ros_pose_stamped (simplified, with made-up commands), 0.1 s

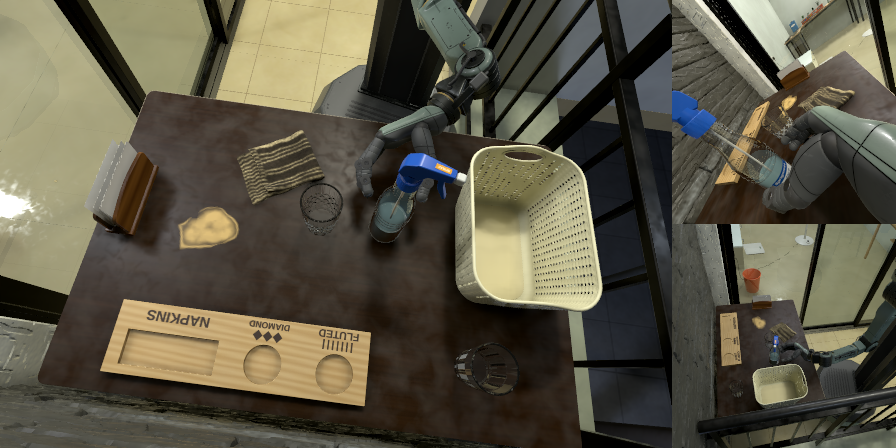R 600 98 805, 91 23 -34, 18 -97 -17, 78, tips 19 7 149, 27 105 150, 5 105 150, -16 105 145. Base. Camera 929 70 1401, -36 -7 -93, -35 93 6
pose: {position: {x: 0.6000, y: 0.0977, z: 0.8054}, orientation: {x: -0.817, y: -0.026, z: -0.563, w: 0.123}}
gripper: {position: 0.0781}
thumb: {thumb_x: 0.0193, thumb_y: 0.0074, thumb_z: 0.1487}
index: {index_x: 0.0270, index_y: 0.1045, index_z: 0.1501}
middle: {middle_x: 0.0053, middle_y: 0.1047, middle_z: 0.1500}
ring: {ring_x: -0.0160, ring_y: 0.1054, ring_z: 0.1454}
base: {forward: 0.0000, left: 0.0000, turn_left: 0.000}

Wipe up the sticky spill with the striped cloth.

pose: {position: {x: 0.5951, y: 0.0920, z: 0.8063}, orientation: {x: -0.844, y: -0.052, z: -0.522, w: 0.112}}
gripper: {position: 0.0758}
thumb: {thumb_x: 0.0193, thumb_y: 0.0119, thumb_z: 0.1487}
index: {index_x: 0.0275, index_y: 0.1026, index_z: 0.1501}
middle: {middle_x: 0.0053, middle_y: 0.1031, middle_z: 0.1500}
ring: {ring_x: -0.0160, ring_y: 0.1029, ring_z: 0.1454}
